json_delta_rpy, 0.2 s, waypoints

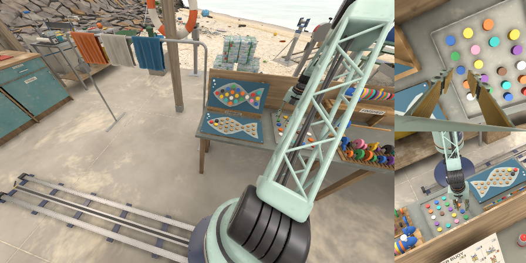R 443 -767 66, 1 2 -100, -95 -32 -1, 46. Base. Camera 50 173 772, 60 -32 -73, -46 -89 0

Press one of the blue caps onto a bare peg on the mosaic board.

{"arm": {"position": {"x": -0.2, "y": -2.9, "z": -22.1}, "rotation": {"roll": -1.1, "pitch": 0.3, "yaw": 0.2}}}
